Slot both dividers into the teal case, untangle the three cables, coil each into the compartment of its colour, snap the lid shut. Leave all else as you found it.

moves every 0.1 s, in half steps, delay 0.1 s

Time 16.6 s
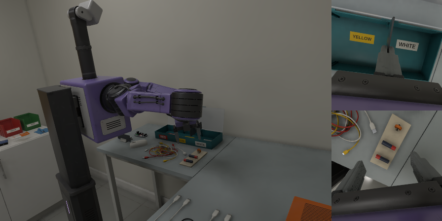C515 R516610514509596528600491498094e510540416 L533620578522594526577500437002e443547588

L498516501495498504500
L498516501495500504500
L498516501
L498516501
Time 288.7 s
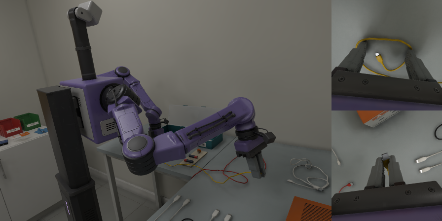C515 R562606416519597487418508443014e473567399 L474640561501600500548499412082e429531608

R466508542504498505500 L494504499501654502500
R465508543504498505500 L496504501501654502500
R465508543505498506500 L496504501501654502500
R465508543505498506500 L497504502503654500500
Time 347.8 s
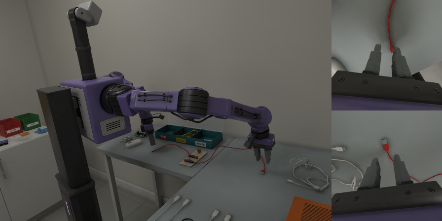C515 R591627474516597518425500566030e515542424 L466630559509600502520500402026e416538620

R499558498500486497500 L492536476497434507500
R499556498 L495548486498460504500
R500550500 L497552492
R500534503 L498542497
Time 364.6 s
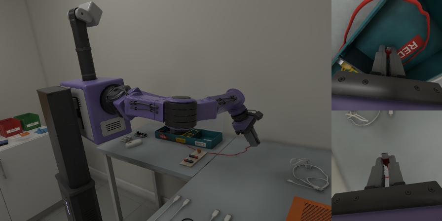C515 R582606473541591500434529431014e504544411 L497639604499600500507500600010e418557616

R493450517498498494500
R487414529497498490500
R482386540497496485500
R480368547497496482500
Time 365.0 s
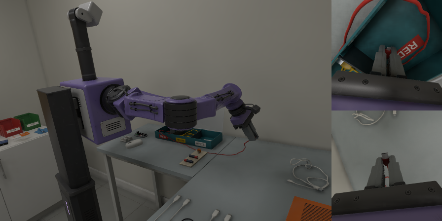C515 R581598476544590499435531431014e504544411 L497639604499600500507500600010e418557616

R478360548497496482500
R478356548497496482500
R478356551497496482500
R476356552497496482500
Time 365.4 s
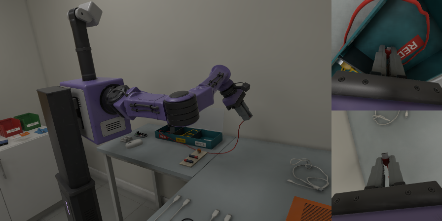C515 R578576483552585499440536429014e506541412 L497639604499600500507500600010e418557616

R474356553499496481500
R472358557499496481500
R470360561498496480500
R465366567498496480500
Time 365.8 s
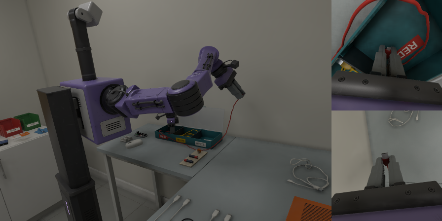C515 R574554492561580499445541427014e509535417 L497639604499600500507500600010e418557616

R461370573498496480500 L498500501500508500500
R457374581496496478500 L488498501499546498500
R454378583496496478500 L477498499500590497500
R450380588496496478500 L467498502500628497500
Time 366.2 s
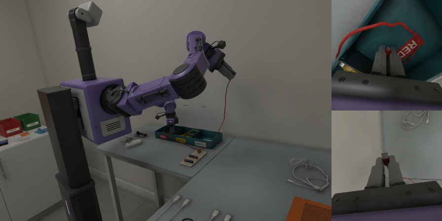C515 R568534503569572499452545425014e513524425 L496639604500600500518500598010e418557617

R447384590498496477500 L464500504500646500500
R448384592498494477500 L464500511500652500500
R448386592498494477500 L467500516500654500500
R448386592499494478500 L471500518500656500500
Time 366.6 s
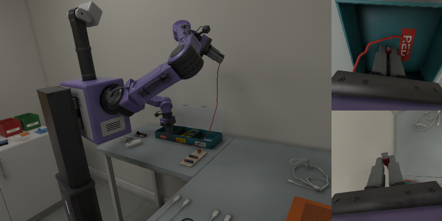C515 R561516517577564500459549423014e514510436 L491639605500600500581500559010e414553620

R445386592499496478500 L474500519501658502500
R445386592498496477500 L479500515501658502500
R447390590496496478500 L485498513500656500500
R455404577498496480500e468444578 L490500510500656500500
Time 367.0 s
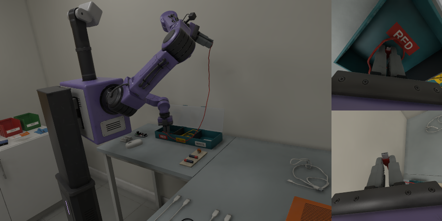C515 R553498531584554501467553422014e510497450 L487639608500600500598500480010e412550622

R463422561498496484500 L495498506500650500500
R477450539 L500500503500612500500
hold
hold
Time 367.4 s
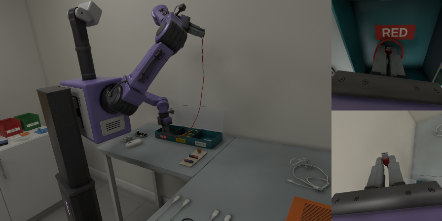C515 R547487541588547501472554420014e505489461 L486639609500600500560500420010e412547622

hold
hold
hold
hold
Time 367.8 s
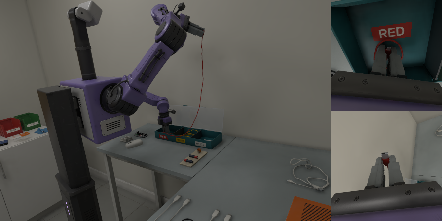C515 R547486541588547502473554420014e505489462 L486639609500600500554500416010e412547622

R500500500
hold
hold
hold
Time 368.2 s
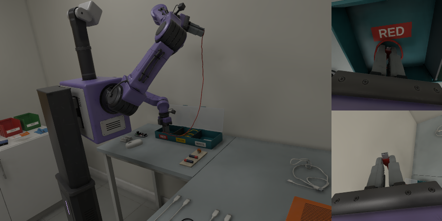C515 R547486541588547502473554420014e505489462 L486639609500600500554500416010e412547622

hold
hold
hold
R496526505500500503500 L502500506502546499500
R491552511502500506500 L505500514502592499500
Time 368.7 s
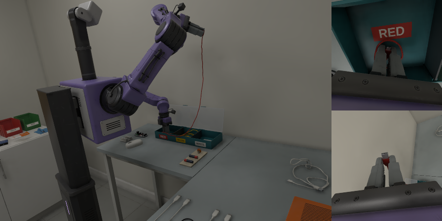C515 R547486541588547502473554420014e505489462 L486639609500600500554500416010e412547622

R487576517501500509500 L511500519503630500500
R486584518503500510500 L514500519501646502514
R486588518501502512500 L517500513501652502500
R483588517501502512500 L517500503500654500518
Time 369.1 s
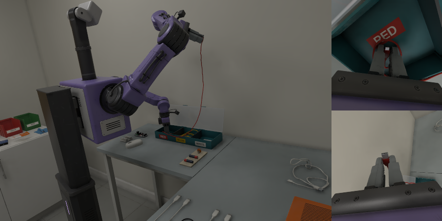C515 R546495543587550502471554421014e507491462 L487639612500600501501501400024e413545621

R483588517501502512500 L515500494500654500500
R483588517501500512500 L513500488500654500516
R484588519501500512500 L512500486500654500500
R486588518501500512500 L509500489500654500510
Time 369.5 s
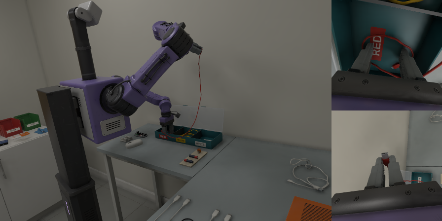C515 R543509546584555502467552421014e511495464 L490639611500600500428500431058e416544620

R484588519501502512500 L507500493501656502500
R485584516503502510500 L505498496501656502504
R487562512 L503498500501656502500
L502500503500654500500
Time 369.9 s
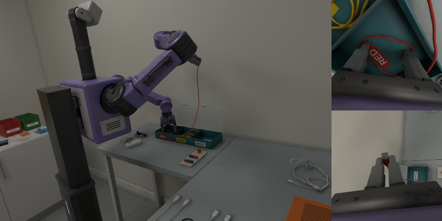C515 R541523549580560502464551422014e514500467 L491639610500600501400500507072e418543618

R497514502 L501500502500654500500
L501500502500646500500
L500500500500608500500
L500500500501564502500
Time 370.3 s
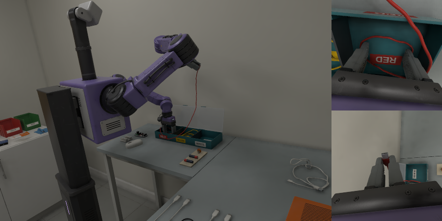C515 R540527550579561502462551423014e515501467 L491639610501600500437500577072e419543618

hold
hold
hold
hold
